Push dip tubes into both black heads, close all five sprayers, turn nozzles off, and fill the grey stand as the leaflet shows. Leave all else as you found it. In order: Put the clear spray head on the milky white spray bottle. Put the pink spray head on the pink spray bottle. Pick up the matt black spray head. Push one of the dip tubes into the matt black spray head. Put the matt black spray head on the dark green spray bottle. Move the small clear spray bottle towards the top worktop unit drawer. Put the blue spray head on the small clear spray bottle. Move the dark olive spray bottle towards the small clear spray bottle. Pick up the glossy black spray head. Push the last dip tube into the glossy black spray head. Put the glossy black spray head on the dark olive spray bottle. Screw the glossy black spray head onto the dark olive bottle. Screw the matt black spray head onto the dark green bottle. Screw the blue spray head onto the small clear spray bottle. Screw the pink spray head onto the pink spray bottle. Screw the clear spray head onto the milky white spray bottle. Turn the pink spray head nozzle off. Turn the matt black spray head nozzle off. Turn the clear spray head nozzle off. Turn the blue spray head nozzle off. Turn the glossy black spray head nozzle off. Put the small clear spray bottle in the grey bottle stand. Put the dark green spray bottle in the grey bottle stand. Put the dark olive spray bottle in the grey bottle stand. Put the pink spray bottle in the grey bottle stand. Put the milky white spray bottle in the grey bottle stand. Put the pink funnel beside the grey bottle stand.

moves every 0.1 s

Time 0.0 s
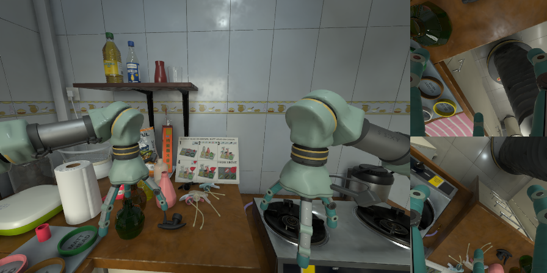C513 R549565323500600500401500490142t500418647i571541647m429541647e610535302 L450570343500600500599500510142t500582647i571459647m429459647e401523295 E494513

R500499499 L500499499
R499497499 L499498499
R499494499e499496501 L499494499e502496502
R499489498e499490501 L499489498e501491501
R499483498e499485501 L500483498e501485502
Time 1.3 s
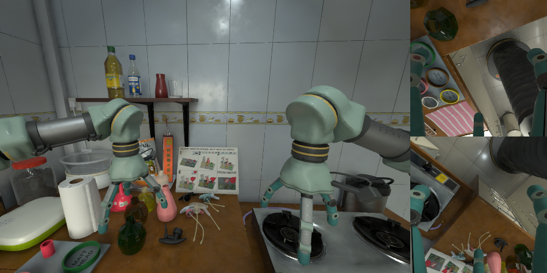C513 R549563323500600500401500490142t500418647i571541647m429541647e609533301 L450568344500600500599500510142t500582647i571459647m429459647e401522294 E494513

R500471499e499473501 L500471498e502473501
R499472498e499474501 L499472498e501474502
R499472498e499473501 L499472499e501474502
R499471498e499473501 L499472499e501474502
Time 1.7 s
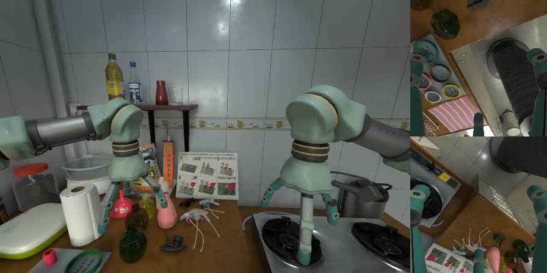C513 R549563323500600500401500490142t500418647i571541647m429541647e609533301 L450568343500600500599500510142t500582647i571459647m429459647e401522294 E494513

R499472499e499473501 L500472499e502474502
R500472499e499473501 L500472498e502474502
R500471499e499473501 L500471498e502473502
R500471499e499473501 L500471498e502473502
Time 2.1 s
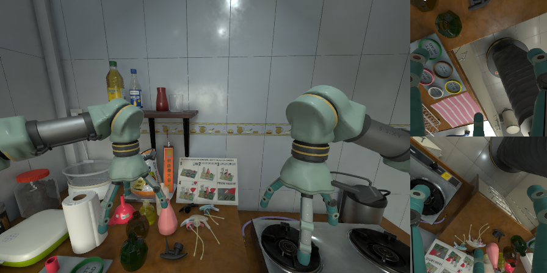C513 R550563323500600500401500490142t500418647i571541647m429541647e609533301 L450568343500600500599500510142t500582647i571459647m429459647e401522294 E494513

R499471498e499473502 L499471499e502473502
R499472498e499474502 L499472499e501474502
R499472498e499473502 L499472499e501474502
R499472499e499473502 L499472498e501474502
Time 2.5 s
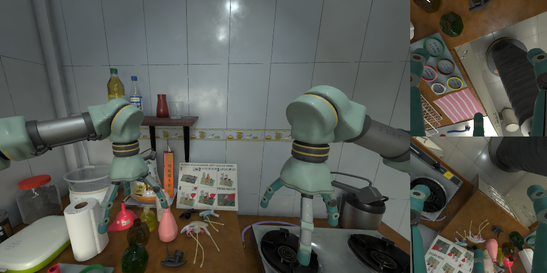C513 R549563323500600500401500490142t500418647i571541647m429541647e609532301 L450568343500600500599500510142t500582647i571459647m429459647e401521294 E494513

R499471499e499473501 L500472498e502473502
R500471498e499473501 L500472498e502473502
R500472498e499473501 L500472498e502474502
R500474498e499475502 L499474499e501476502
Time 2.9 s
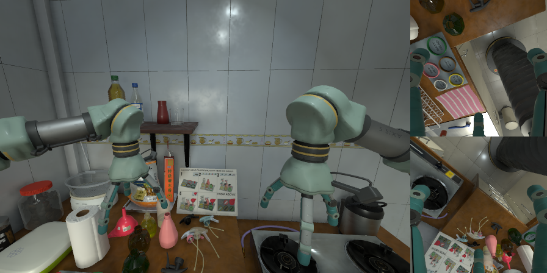C513 R550563323500600500401500490142t500418647i571541647m429541647e610533301 L450568343500600500599500510142t500582647i571459647m429459647e401522294 E494513

R499479499e500479503 L499479499e500479503
R499485499e500485503 L499485499e500485503
R499491499
hold
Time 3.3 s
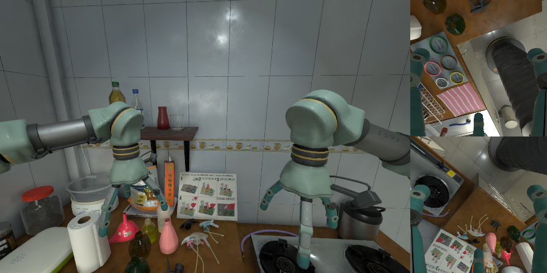C513 R549565323500600500401500490142t500418647i571541647m429541647e610535302 L450570343500600500599500510142t500582647i571459647m429459647e401523294 E494513

hold
hold
hold
hold
hold
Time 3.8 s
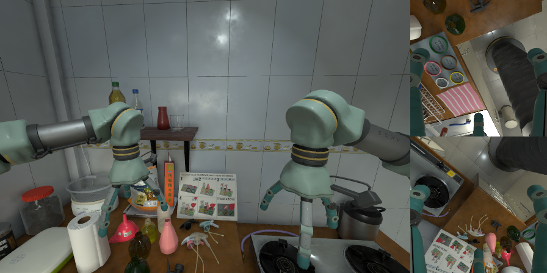C513 R550565323500600500401500490142t500418647i571541647m429541647e610535301 L450570343500600500599500510142t500582647i571459647m429459647e401523294 E494513

E504504
E521524
E548555
E576587
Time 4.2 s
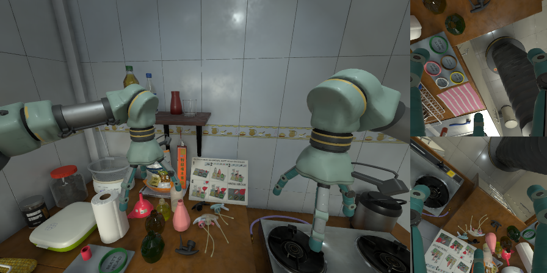C518 R556563319500600500400500497142t500418647i571541647m429541647e615533293 L459568347500600500600500503142t500582647i571459647m429459647e406521302 E499518

E594607
L499498498 E595609
E579591
E551558
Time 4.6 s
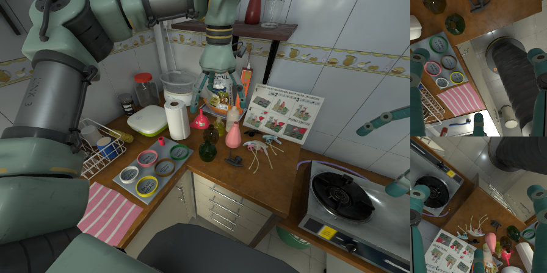C545 R589553291500600500408500538142t500418647i571541647m429541647e632523243 L511558356500600500592500462142t500582647i571459647m429459647e444511337 E523545

hold
hold
hold
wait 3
B500500501
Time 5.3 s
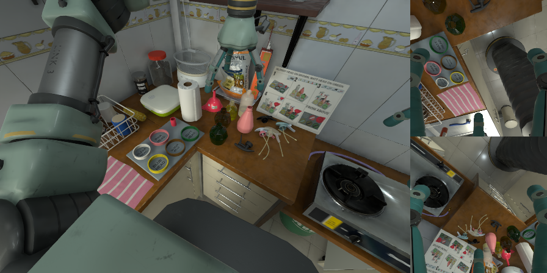C549 R592552286500600500410500544142t500418647i571541647m429541647e632522237 L518557356500600500590500456142t500582647i571459647m429459647e450510340 E526549

B503499507
B508497518
B514496532
B519495544
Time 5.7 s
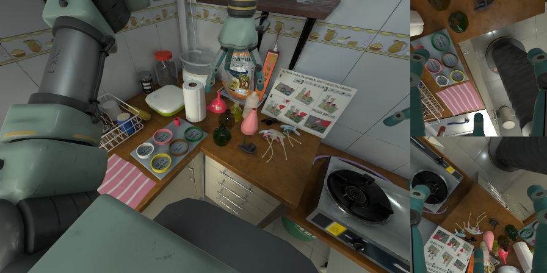C549 R592552287500600500410500544142t500418647i571541647m429541647e633522238 L519557357500600500590500456142t500582647i571459647m429459647e451510342 E526549

B524493555
B527492563
B530492570
B532492574
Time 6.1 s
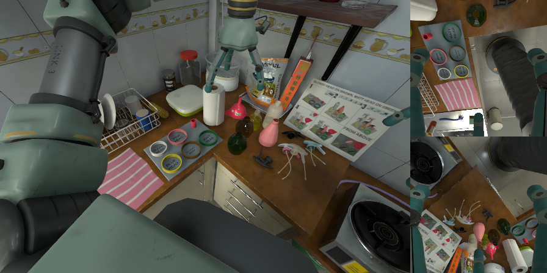C549 R592552287500600500410500544142t500418647i571541647m429541647e632522242 L519557356500600500590500456142t500582647i571459647m429459647e448510341 E526549

B533491577
B533491576
B531492572
B528493566
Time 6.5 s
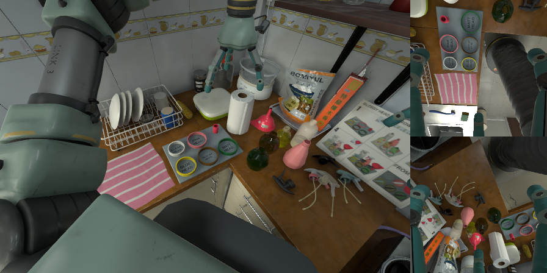C549 R592552286500600500410500544142t500418647i571541647m429541647e632522237 L518557356500600500590500456142t500582647i571459647m429459647e450510340 E526549

B525493558
B521494548
B516495537
B510497524
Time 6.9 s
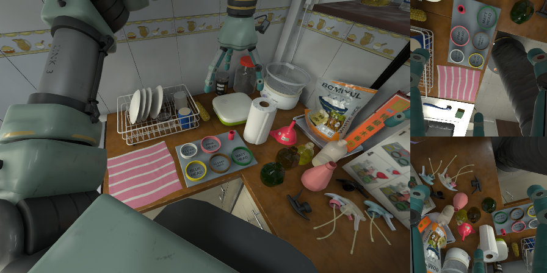C549 R592552286500600500410500544142t500418647i571541647m429541647e632521238 L518557355500600500590500456142t500582647i571459647m429459647e449510339 E526549

B504499510
hold
hold
hold
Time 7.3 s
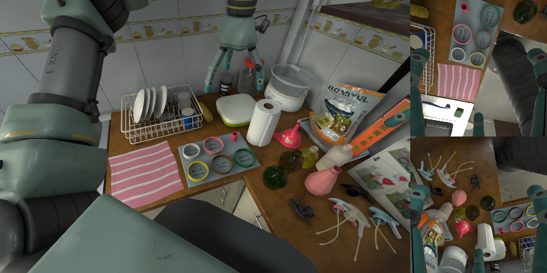C549 R592552286500600500410500544142t500418647i571541647m429541647e632522236 L518557355500600500590500456142t500582647i571459647m429459647e450510340 E526549

hold
hold
hold
hold
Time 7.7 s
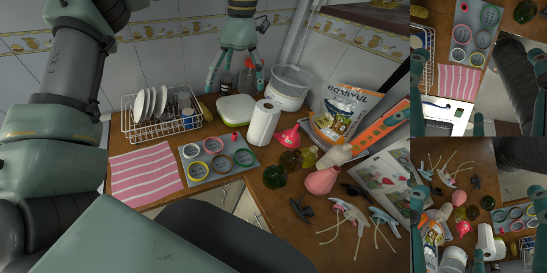C549 R592552287500600500410500544142t500418647i571541647m429541647e632522237 L518557356500600500590500456142t500582647i571459647m429459647e450510340 E526549

hold
hold
hold
hold
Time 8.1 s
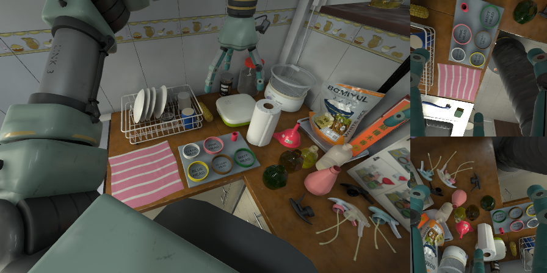C549 R592552286500600500410500544142t500418647i571541647m429541647e632522237 L518557356500600500590500456142t500582647i571459647m429459647e450510340 E526549

hold
E498500
E484500
E457500
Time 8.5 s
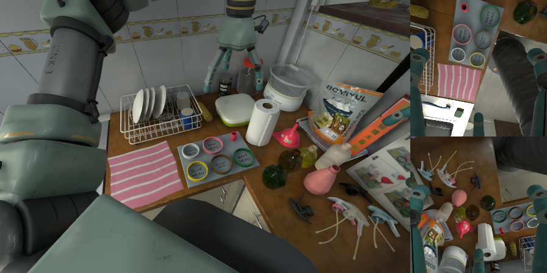C549 R592552287500600500410500543142t500418647i571541647m429541647e632522237 L518557356500600500590500457142t500582647i571459647m429459647e450510340 E526549

E423500
E393500
E374500
E372500
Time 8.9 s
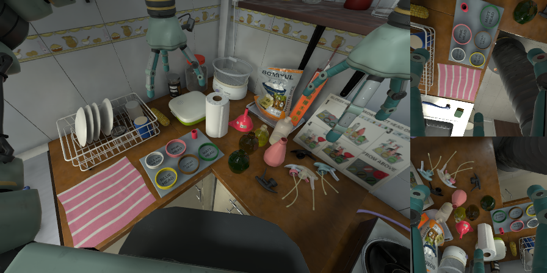C549 R563552319500600500400500505142t500418647i571541647m429541647e619522289 L468557353500600500600500495142t500582647i571459647m429459647e411510312 E503549

E385500
E414500
E449500
hold
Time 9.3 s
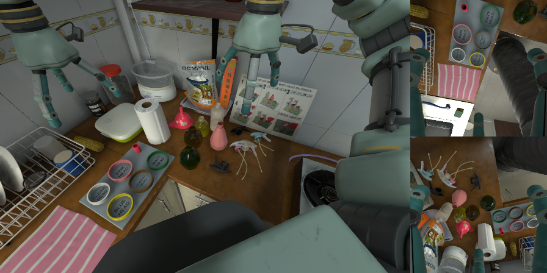C549 R522552337500600500407500464142t500418647i571541647m429541647e586522333 L421557330500600500593500536142t500582647i571459647m429459647e386510269 E479549

hold
hold
hold
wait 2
R506514506500495502500t500506500i495497500m505497500
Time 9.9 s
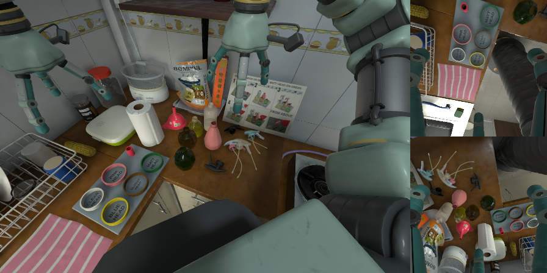C549 R519552338500600500408500461142t500418647i571541647m429541647e583522335 L418557328500600500592500539142t500582647i571459647m429459647e385510266 E477549

R512530513500490504500t500512500i490494500m510494500
R518542519499487505500t500511500i490494500m510494500
R520545521500486505500t500509499i491495499m509495499
R520546522500485505500t500506500i491495500m509495500
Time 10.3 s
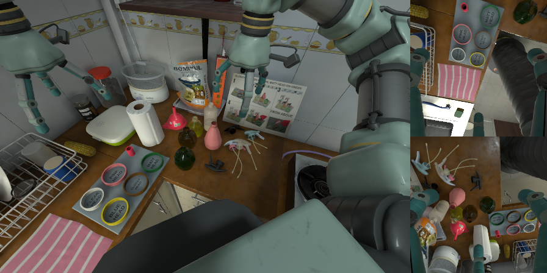C549 R524564343495600499414495449121t500431647i559534647m441534647e591531334 L418557328500600500592500539142t500582647i571459647m429459647e385510266 E477549

R519546522500485505500t500505500i490495500m510495500
R518546521500485506500t500506500i490494500m510494500
R518546521501485506500t500507500i490494500m510494500
R518546521501486506500t500508500i490494500m510494500
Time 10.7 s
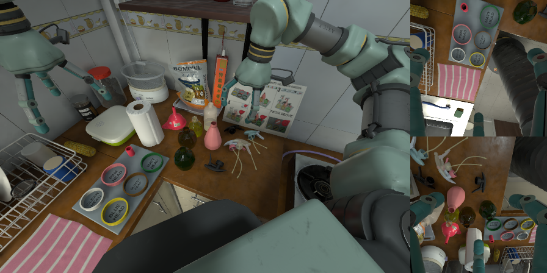C549 R530580351489599497425490435097t500439647i547527647m453527647e600542331 L418557328500600500592500539142t500582647i571459647m429459647e385510266 E477549

R518546521502486505500t500508500i490494500m510494500
R518546521502486505500t500508500i496498500m504498500
R518546521502485506500t500508500i496497500m504497500
R519545522502485506500t500508500i497498500m503498500
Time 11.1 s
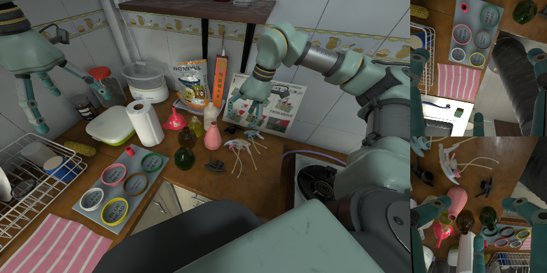C549 R536596359483598496438486423078t500449647i539523647m461523647e606550327 L418557328500600500592500539142t500582647i571459647m429459647e385510266 E477549

R519545521502486506500t500501500i496498500m504498500
R519545521503486506500t500510499i485492497m515492497
R518546521503486506500t500502500i499499500m501499500
R518546522503486506500t500511499i492495498m508495498
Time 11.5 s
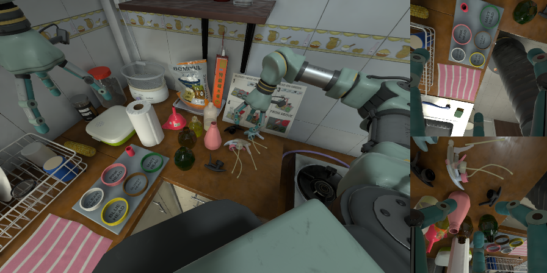C549 R542612367477597494453484413058t500458646i530517646m470517646e609557324 L418557328500600500592500539142t500582647i571459647m429459647e385510266 E477549

R518546522503486506500t500501500i507504501m493504501
R518546522504486506500
R518545521504486506500
R518545521504486506500
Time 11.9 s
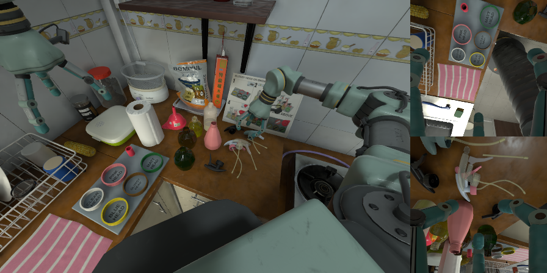C549 R548628375471595493469484406066t500459646i536520647m464520647e609563323 L418557328500600500592500539142t500582647i571459647m429459647e385510266 E477549

R518543520504487506500t500499500
R512530513503491504500
R506515506
R502503501
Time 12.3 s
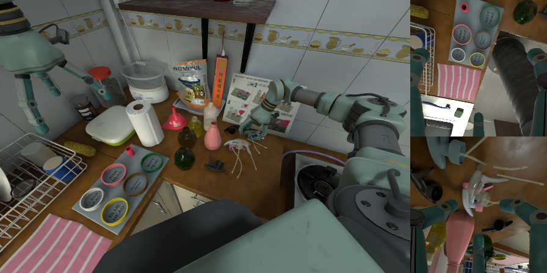C549 R552640380466594492482485403068t500458646i536521647m464521647e606567324 L418557328500600500592500539142t500582647i571459647m429459647e385510266 E477549

hold
R499498498501500500500
hold
hold
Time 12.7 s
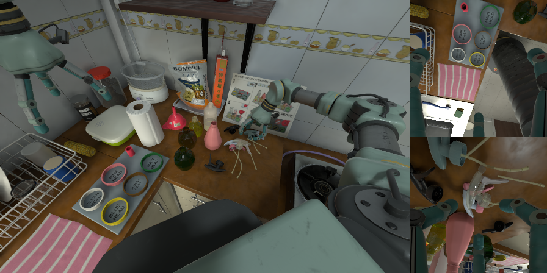C549 R553640380466594493482486403068t500458646i536521647m464521647e606568324 L418557328500600500592500539142t500582647i571459647m429459647e385510266 E477549

hold
hold
hold
R499497497
R499496497
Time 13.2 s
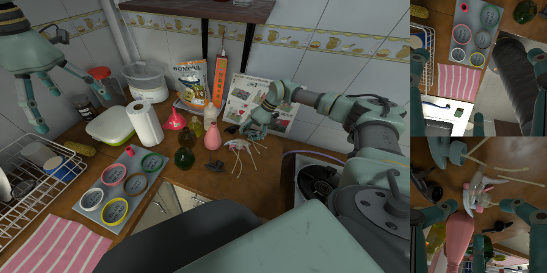C549 R552640380466594493482486403068t500458646i536521647m464521647e606568324 L418557328500600500592500539142t500582647i571459647m429459647e385510266 E477549

hold
hold
hold
R494515498
R488531497500500499500
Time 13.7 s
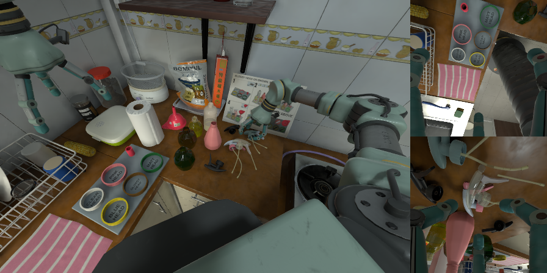C549 R552640380466594493482486403068t500458646i536521647m464521647e606568324 L418557328500600500592500539142t500582647i571459647m429459647e385510266 E477549

R485541496
R485540496
R487534496
R490527496
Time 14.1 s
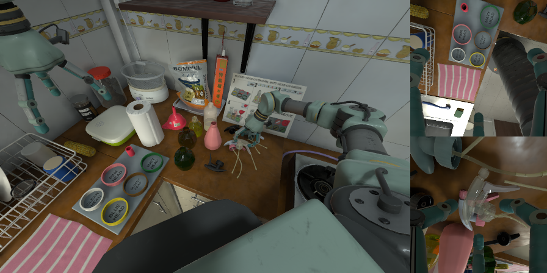C549 R547654379467594492482486403068t500458646i536521647m464521647e602575326 L418557328500600500592500539142t500582647i571459647m429459647e385510266 E477549

R493516497
R497507497
R498501498501500500500
hold
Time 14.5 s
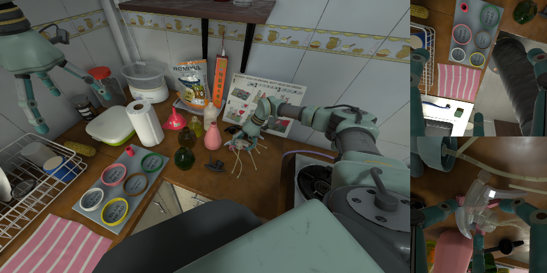C549 R546659379467594493482486403068t500458646i536521647m464521647e600577327 L418557328500600500592500539142t500582647i571459647m429459647e385510266 E477549

hold
hold
Rt500505500i496498500m504498500
hold
Ri496498500m504497500
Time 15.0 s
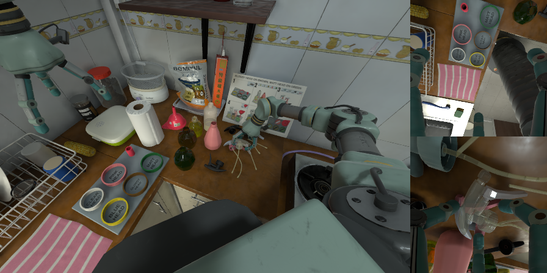C549 R546659379467594493482486403063t500462646i535520647m465520647e600577326 L418557328500600500592500539142t500582647i571459647m429459647e385510266 E477549

Rt500505500i499500500m504497500
Ri501500500m504497500
Rt500504500m505498500
Rt500504500m505498500
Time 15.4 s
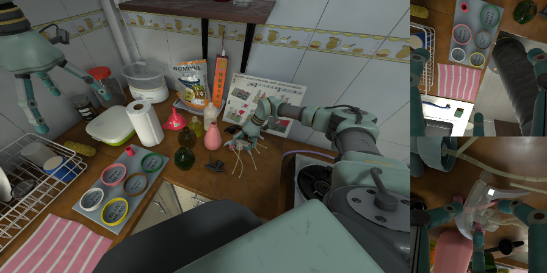C549 R546659379467594493482486403056t500466646i534520647m469517647e600577326 L418557328500600500592500539142t500582647i571459647m429459647e385510266 E477549

Rt500504500m505498500
Rt500504500m505497500
Rt500504500m500500499
Rt500505500m498501500
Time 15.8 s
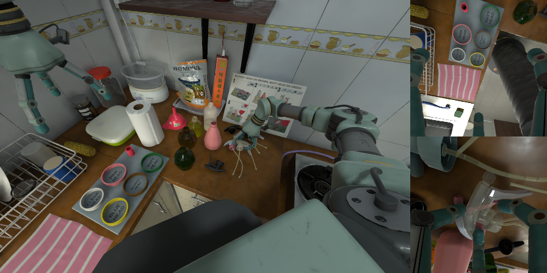C549 R546659379467594493482486403050t500471646i535520647m474515647e600577326 L418557328500600500592500539142t500582647i571459647m429459647e385510266 E477549

Rt500505500
Rt500505500
Rt500502500
Rt500502499i495497499m505497499
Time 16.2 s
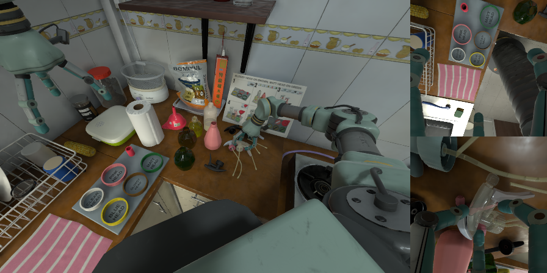C549 R546659379467594493482486403049t500476647i534520647m472517647e600577326 L418557328500600500592500539142t500582647i571459647m429459647e385510266 E477549

Rt500505498i491495498m509494497
Rt500507497i490494497m510493496
Rt500508497i491494498m509494497
hold
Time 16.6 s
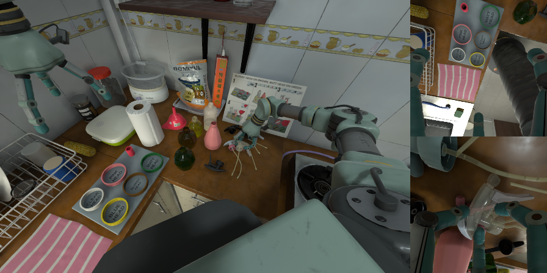C549 R546659379467594493482486403038t500477646i528518645m479513644e600577326 L418557328500600500592500539142t500582647i571459647m429459647e385510266 E477549

hold
Ri494495498
hold
hold
R500495499t500512496i489492496m508493496
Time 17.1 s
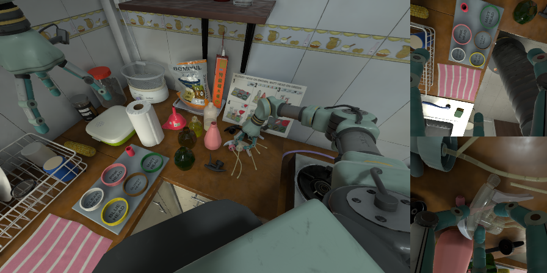C549 R546659379467594493482486403036t500477646i527517645m481513644e600577326 L418557328500600500592500539142t500582647i571459647m429459647e385510266 E477549

R500493499t500516493i484489493m513491493
R500489498m513490493
R499488498t500517493i486488494m512490494
R499490498m510490495
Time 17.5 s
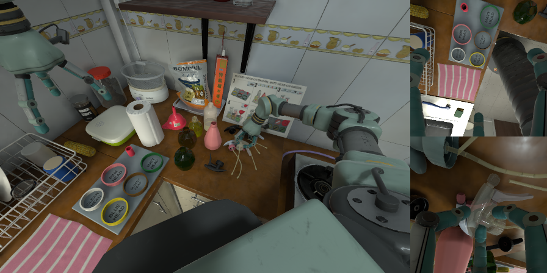C549 R546656379467594493482486403030t500478646i522517644m486512643e601576326 L418557328500600500592500539142t500582647i571459647m429459647e385510266 E477549

hold
hold
hold
R500498499t500506502i501496502m503495501
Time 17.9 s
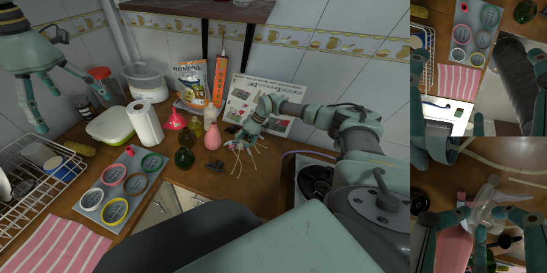C549 R546655379467594493482486403030t500479646i522518645m486512644e601575326 L418557328500600500592500539142t500582647i571459647m429459647e385510266 E477549

Rt500506501i501497501
hold
Ri499497499
Rt500507499m504494499
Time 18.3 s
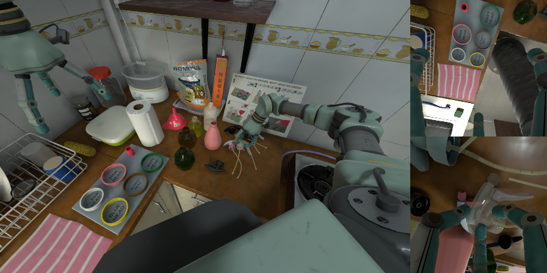C549 R546655379467594493482486403031t500478649i523518646m486512646e601575326 L418557328500600500592500539142t500582647i571459647m429459647e385510266 E477549

hold
Ri498497500
R499498498
hold
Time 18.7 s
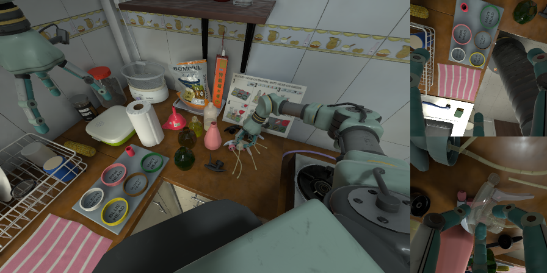C549 R546655379467594493482486403031t500478650i523518647m486512647e601575326 L418557328500600500592500539142t500582647i571459647m429459647e385510266 E477549

hold
hold
R500485499
R499472499501500500500
R498458500504497503500
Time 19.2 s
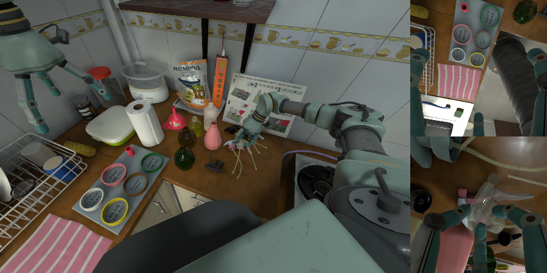C549 R546652379467594493482487403031t500478650i523518647m486512647e602574326 L418557328500600500592500539142t500582647i571459647m429459647e385510266 E477549

R495451502507493506500e511479497
R492445504512487510500
R489440506517482513500
R488438507521479514500
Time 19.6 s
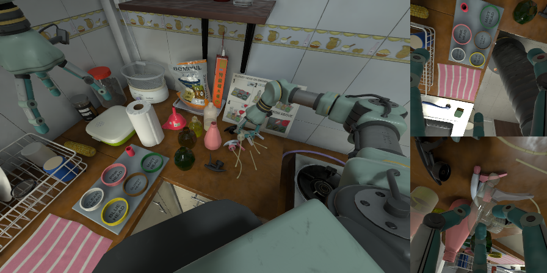C549 R543635381459591500495497400031t500478650i523518647m486512647e608567323 L418557328500600500592500539142t500582647i571459647m429459647e385510266 E477549

R487437509523479515500
R487437509525480514500
R486437509526480513500
R486437508527481512500
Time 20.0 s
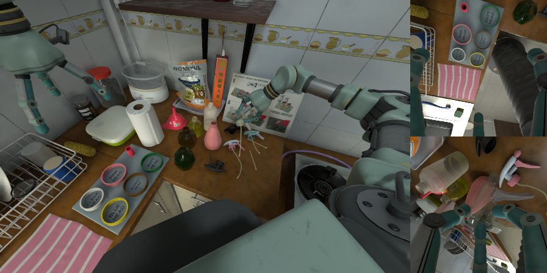C549 R539616384445583511514522404031t500478650i523518647m486512647e613562319 L418557328500600500592500539142t500582647i571459647m429459647e385510266 E477549

R486437508528482512500
R486437508529483511500
R486437508530484510500
R486438509531486509500
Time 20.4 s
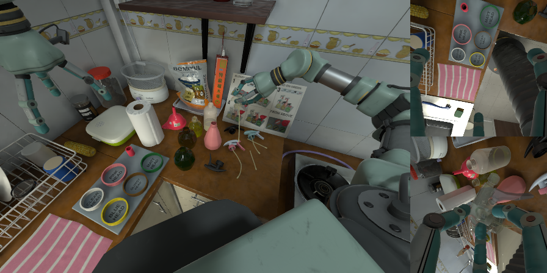C549 R534593388430567524529558424031t500478650i523518647m486512647e616559316 L418557328500600500592500539142t500582647i571459647m429459647e385510266 E477549

R484439509531487508500
R480442513532488507500
R474448517533489507500
R464464525533491506500
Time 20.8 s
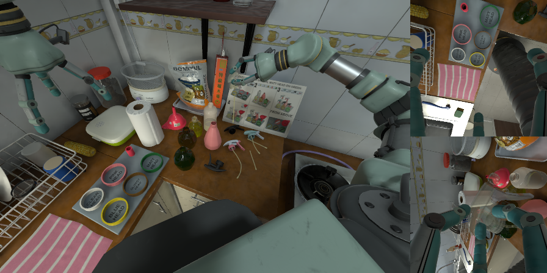C549 R527573394420549535533584456031t500478650i523518647m486512647e615558317 L418557328500600500592500539142t500582647i571459647m429459647e385510266 E477549

R457481531534492505500e473516525
R452499534534494505500
R454510533533496504500
R467512523523498503500
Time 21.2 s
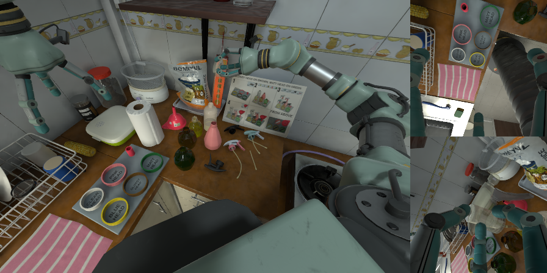C549 R512569405415529543530595494031t500478650i523518647m486512647e606565325 L418557328500600500592500539142t500582647i571459647m429459647e385510266 E477549

hold
hold
hold
R500498497501500500500
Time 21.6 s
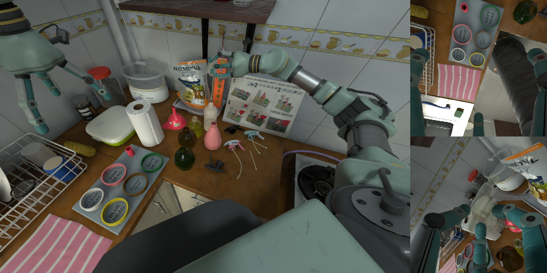C549 R508571408414524545529596504031t500478650i523518647m486512647e603569326 L418557328500600500592500539142t500582647i571459647m429459647e385510266 E477549

hold
hold
hold
R498504498
